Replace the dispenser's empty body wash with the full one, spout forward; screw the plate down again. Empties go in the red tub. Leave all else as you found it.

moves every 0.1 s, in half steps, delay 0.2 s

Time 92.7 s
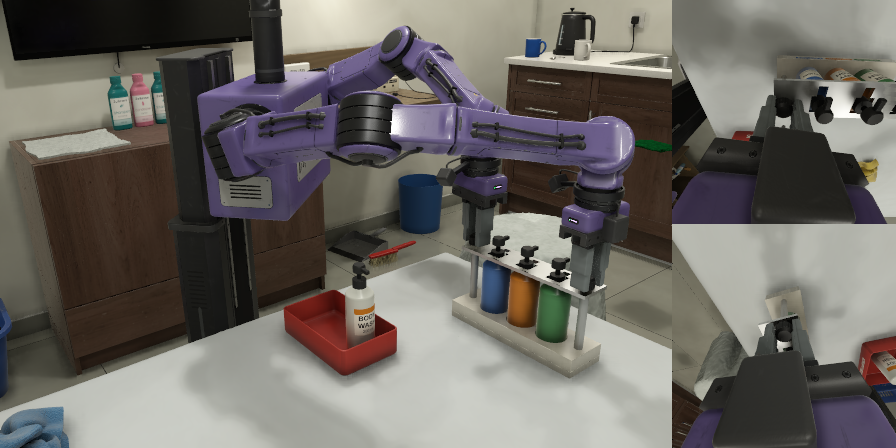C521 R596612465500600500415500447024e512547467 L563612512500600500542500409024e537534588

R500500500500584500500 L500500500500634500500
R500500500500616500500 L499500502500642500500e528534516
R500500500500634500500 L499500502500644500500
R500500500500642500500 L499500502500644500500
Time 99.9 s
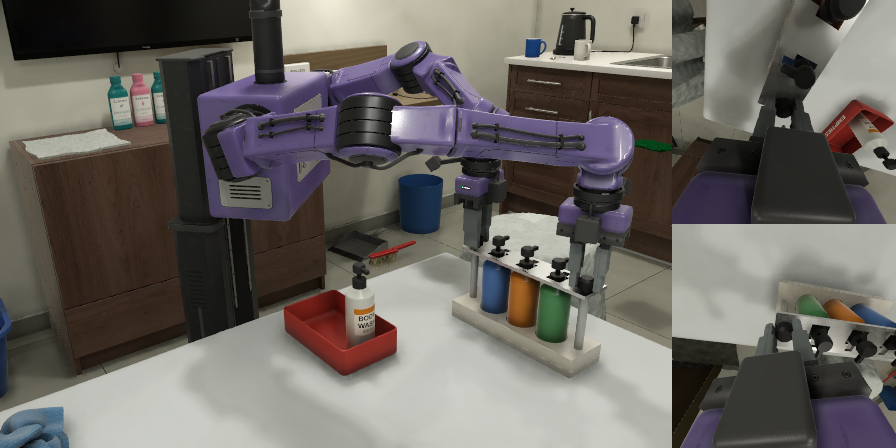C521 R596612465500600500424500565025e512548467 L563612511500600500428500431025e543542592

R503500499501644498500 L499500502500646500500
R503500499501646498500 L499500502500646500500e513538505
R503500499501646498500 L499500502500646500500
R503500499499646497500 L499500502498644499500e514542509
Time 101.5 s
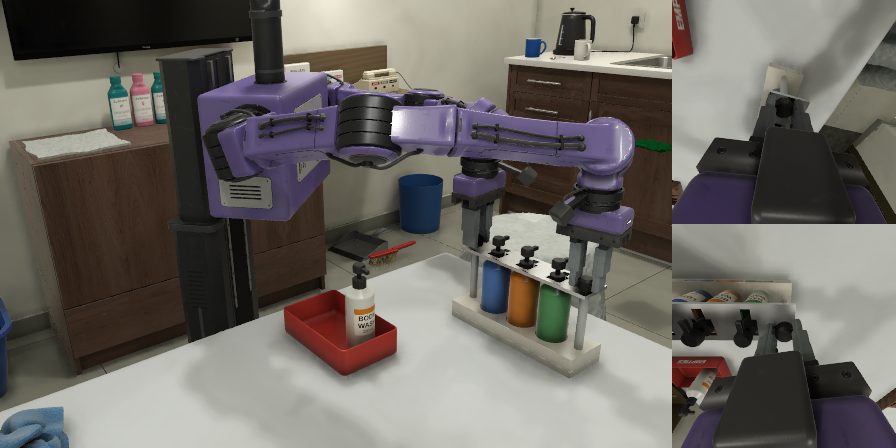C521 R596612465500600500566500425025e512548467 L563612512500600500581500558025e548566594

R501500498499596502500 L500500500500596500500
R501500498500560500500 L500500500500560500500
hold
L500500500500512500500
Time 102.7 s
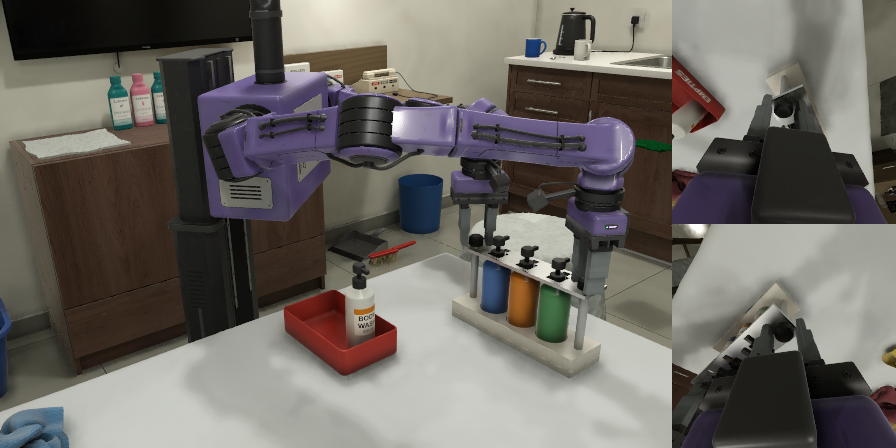C521 R596613465500600500519500402034e513548467 L563612512500600500600500509034e548570593

R500500500500358500500 L500500500499360502500
R500500500500356500500 L500500500500358500500e504466506
R500500500500356500500 L500500500500356500500
R500500500500356500500 L500498500500356500500e501468503
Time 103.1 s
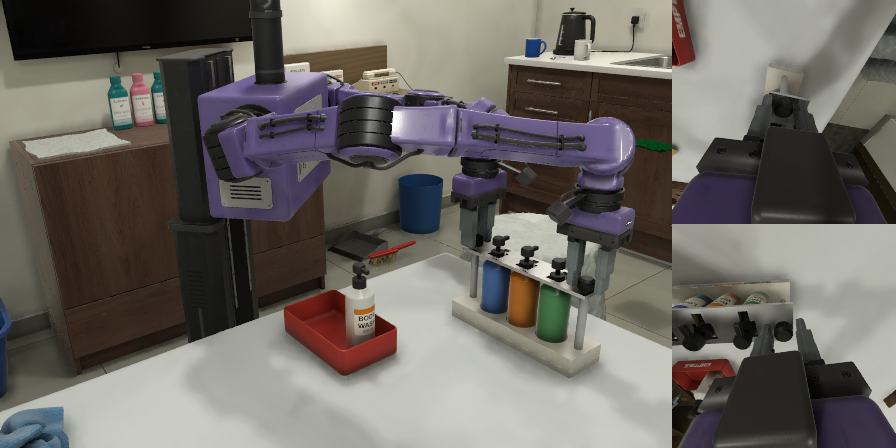C521 R596612465500600500576500435034e513548467 L563612512500600500573500569034e548567594

R497500501500354500500 L499498502502354501500
R499500502500354500500 L499500502501356503500e498468499
R500500500500356500500 L500500500500356500500
R500498500500356500500 L500500500500356500500e496468499
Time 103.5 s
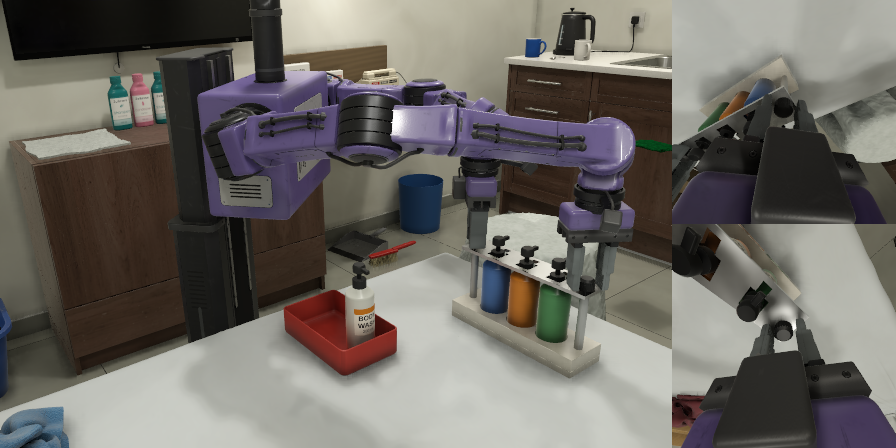C521 R596612465500600500599500511034e513548467 L563612512500600500499500600034e549561594

R500498500500356500500 L502498501500356500500
R500498500500354500500 L500498500500354500500e492466497
R500500500500356500500 L500498500499354502500
R500500500500356500500 L500500500501356503500
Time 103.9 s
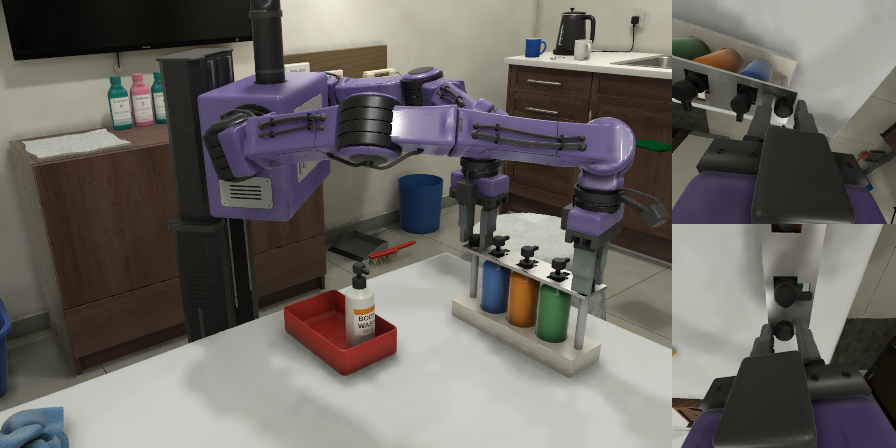C521 R596612465500600500560500580034e513548467 L563612512500600500427500568034e548555594

R500500500500356500500 L500500500501356503500e487464495
R500500500500354500500 L500500500502356501500
R500500500500354500500 L500498500500356500500e487468493
R499500502500356500500 L500498500500356500500
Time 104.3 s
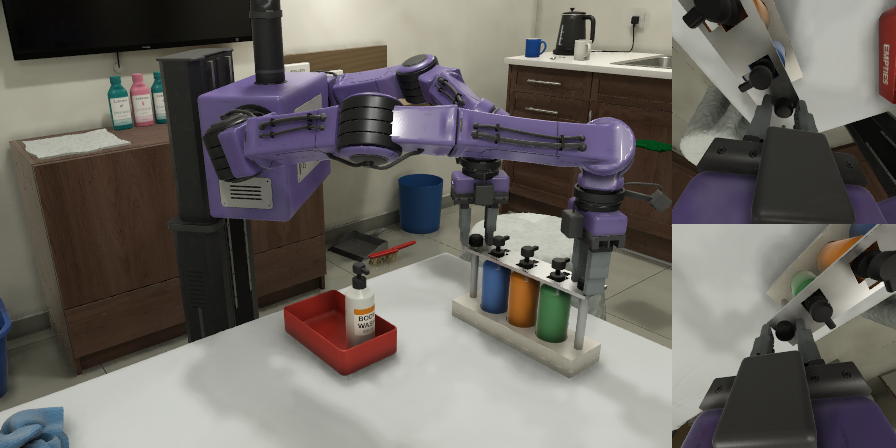C521 R596612465500600500483500599034e513548467 L563612511500600500400500492034e546549593

R499498502500356500500 L499500502500356500500
R500498500500356500500 L499500502500356500500e481466489
R500498500500356500500 L499500502500356500500
R500500500500356500500 L500498500500356500500
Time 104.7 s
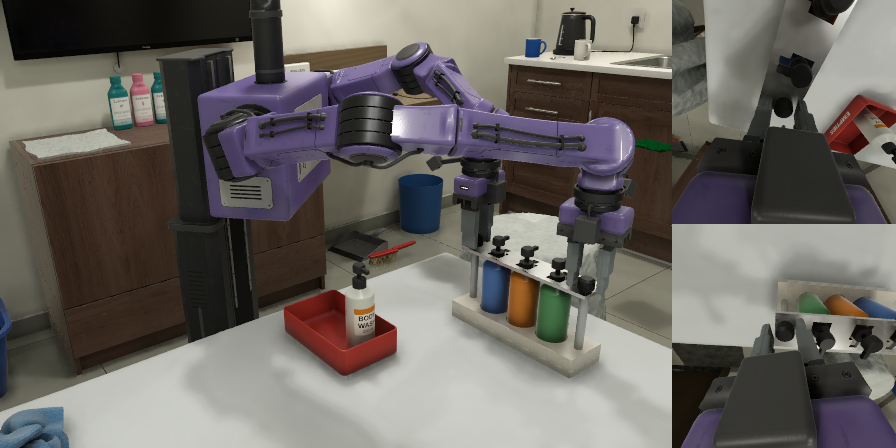C521 R596612465500600500411500546034e513548467 L563612512500600500446500416034e543541592

R500500500500358500500 L500498500500360500500e478472486
R500500500500378500500 L502498501500378500500
R500500500500402500466 L500500500499404502466
R499500502499438502500 L502500501499438502500
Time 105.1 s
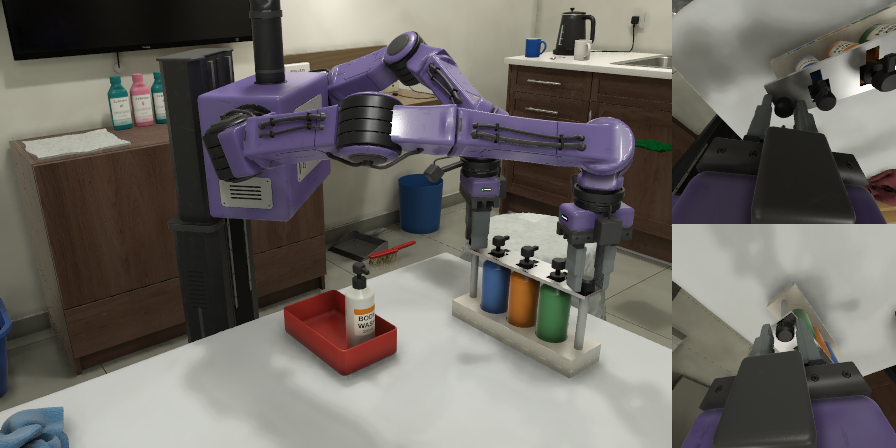C521 R596612465500600500405500469034e512548467 L563612512500600500521500402034e539536589

R499500502499470502500
R500500500500510500500 L500498500500508500500
R500500500500544500500 L500498500500544500500
R500500500500584500500 L500500500500584500500e517518510
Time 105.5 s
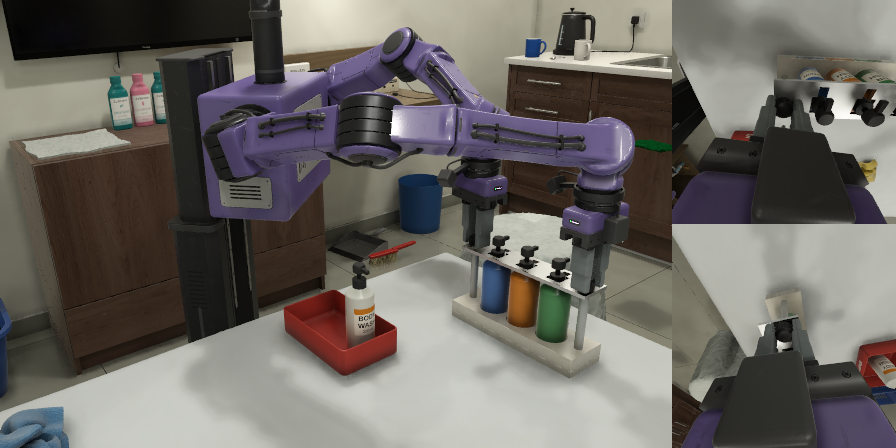C521 R596612465500600500416500446025e512548467 L563612512500600500546500411025e538535589

R500500500500614500500 L500500500500616500500
R499500502500634500500 L500500500500634500500e526532516
R499500502500642500500 L500500500500642500500
R502500501500644500500 L500500500500644500500e522536514
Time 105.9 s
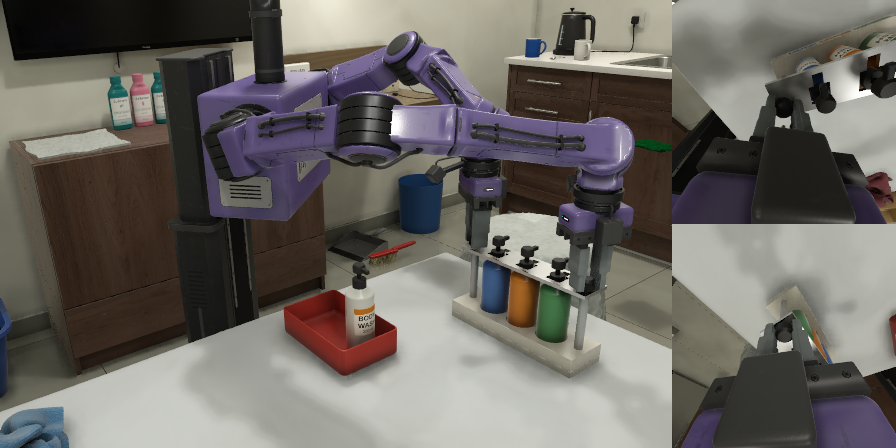C521 R596612465500600500401500490025e512548467 L563612512500600500500500400024e540537590

R502500501500644500500 L500500500500644500500
R502500501500644500500 L499500502500644500500e521538514
R502500501500646500500 L499500502500644500500
R502500501500646500500 L499500502500646500500e519540513
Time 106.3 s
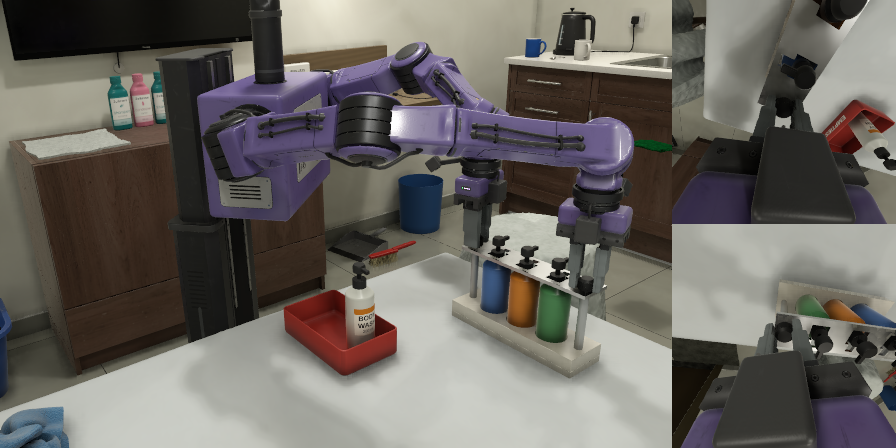C521 R596612465500600500424500565025e512548467 L563612512500600500428500431024e543543592

R504500499500646500500 L499500502500646500500
R504500499500644500500 L499500502500646500500
R504500499501644498500 L499500502500646500500e512540508
R503500497499646497500 L499500502500646500500
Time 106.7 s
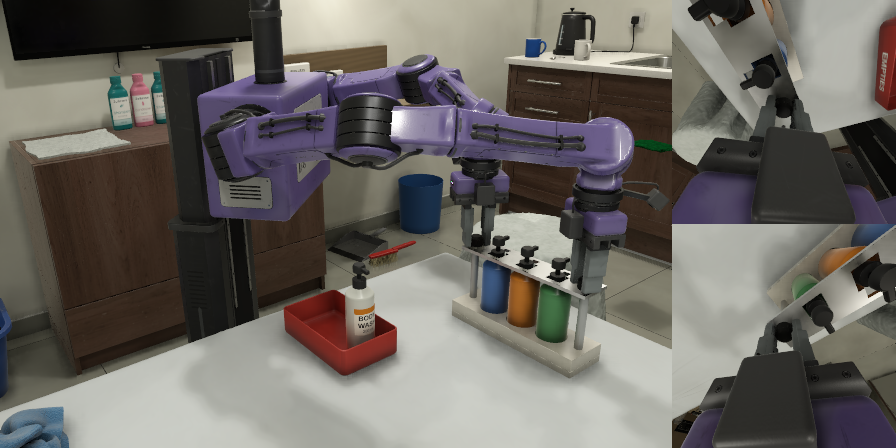C521 R595612465499600500506500600025e513548467 L563612511500600500401500516024e547550594

R503500497499646497500 L499500502500644500500
R503500497498646499500 L499500502500644500500e507538505
R503500497498646499500 L499500502500644500500
R503500497498646499500 L499500502500646500500e504540499
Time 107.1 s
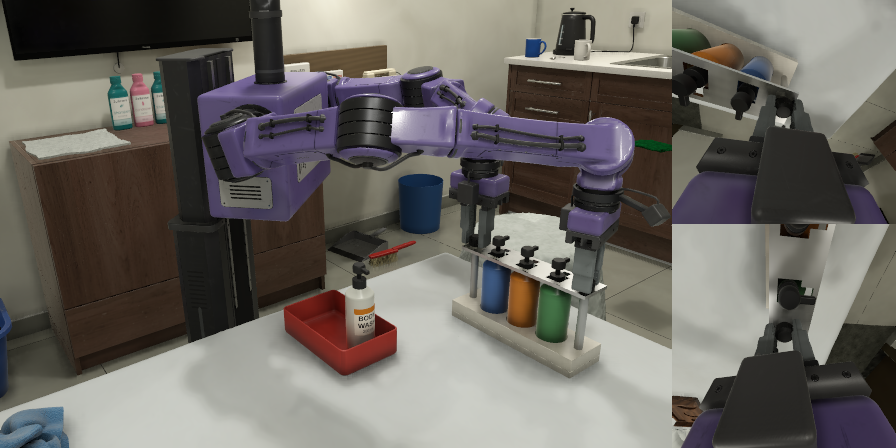C521 R595613465499600500570500571025e512548467 L563612512500600500436500577024e548555594

R503500497498646499500 L499500502500646500500
R501500496498644499500 L499500502499646502500e502538501
R501500496498644499500 L499500502499646502500
R501500496498644499500e498500499 L499500502499646502500e498538499
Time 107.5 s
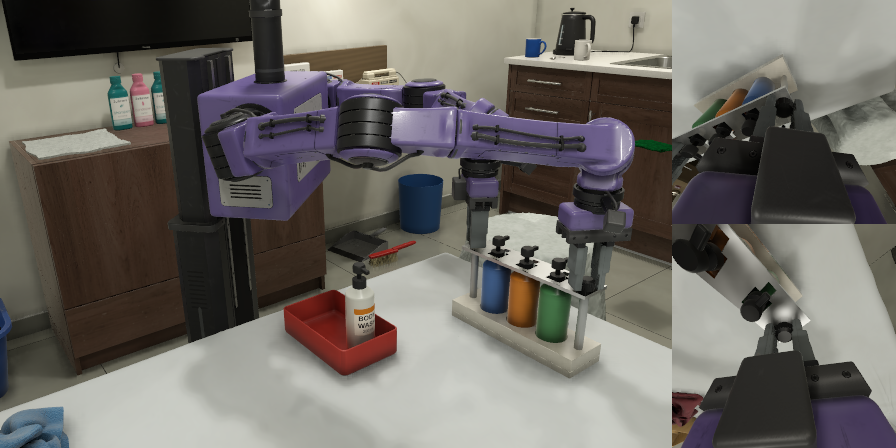C521 R596613465500600501599500486025e512548467 L563612512500600500523500597024e549562594

R501500496497646501500 L500500500498644499500
R499500496497646501500 L500500500498644499500e497536497
R499500497497642501500 L500500500498642499500
R499500497500622500500 L500500500499622502500e493532495
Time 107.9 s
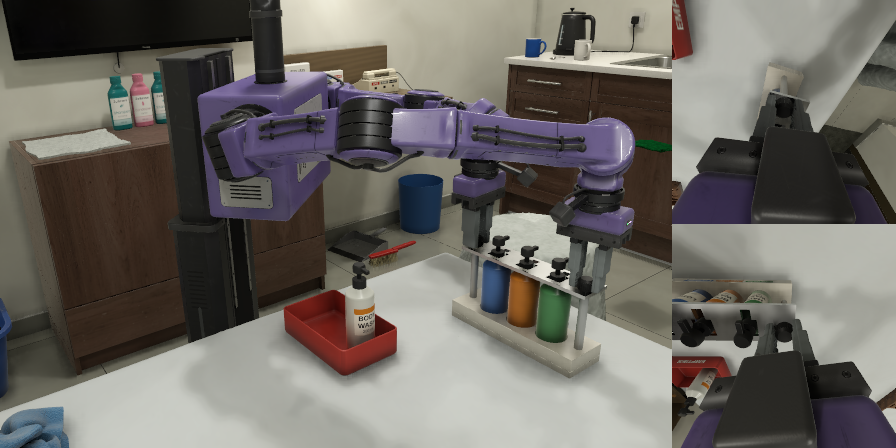C521 R596613465500600500566500425025e512549467 L563612512500600500581500558024e548566594

R499500497500598500500 L500500500499596502500
R499500497500562500500 L500500500500560500500
hold
hold
